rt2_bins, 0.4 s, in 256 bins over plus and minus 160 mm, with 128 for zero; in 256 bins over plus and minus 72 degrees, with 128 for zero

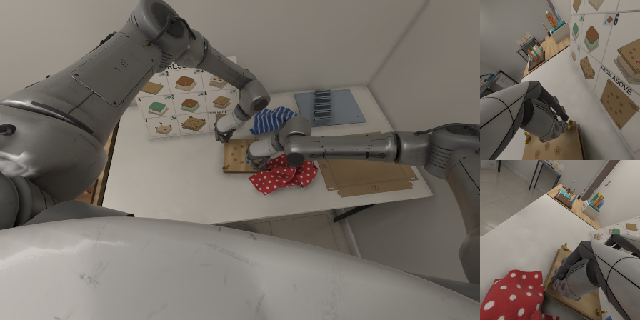R 467 14 53, 0 0 -100, -13 99 0, 0, tips 18 45 133, 25 53 135, 10 58 136, -11 47 60. L 563 157 69, 0 0 -100, 47 -88 0, 0, tips 18 -45 133, 25 -60 136, 4 -55 133, -11 -46 61. Base. Camera 120 12 735, 46 9 -88, 19 -98 0

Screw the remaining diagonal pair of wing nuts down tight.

0 128 128 128 128 128 128 255 128 127 127 128 128 128 128 128 128 128 128 128 128 128 131 128 128 205 210 126 137 129 128 121 127 130 119 129 128 130 134 128 128 128
